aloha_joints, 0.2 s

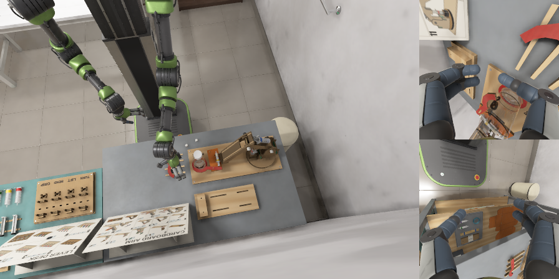R joints -35 -24 103 -9 -85 -66, 235 -57 834, -13 48 -87, -15 86 49, 84, tips 0 -51 146, 12 50 147, -12 50 147. L joints -12 18 64 -7 -88 26, 628 168 875, 57 25 -78, -79 -8 -60, 28, tips 0 23 129, 12 -22 130, -12 -22 131. Torso joints 780. Base. Camera 936 276 2096, -36 5 -93, 17 99 -1
[-0.214, 0.316, 1.117, -0.123, -1.533, 0.447, 0.22, 0.000, 0.023, 0.129, 0.012, -0.022, 0.130, -0.012, -0.022, 0.131, -0.603, -0.426, 1.805, -0.152, -1.486, -1.147, 0.66, 0.000, -0.051, 0.146, 0.012, 0.050, 0.147, -0.012, 0.050, 0.147, 0.780, 0.000, 0.000, 0.000]

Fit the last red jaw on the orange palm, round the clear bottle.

[-0.239, 0.310, 1.102, -0.197, -1.594, 0.179, 0.22, 0.000, 0.023, 0.129, 0.012, -0.022, 0.130, -0.012, -0.022, 0.131, -0.603, -0.426, 1.805, -0.152, -1.486, -1.147, 0.67, 0.000, -0.052, 0.145, 0.012, 0.050, 0.147, -0.012, 0.050, 0.147, 0.780, 0.000, 0.000, 0.000]
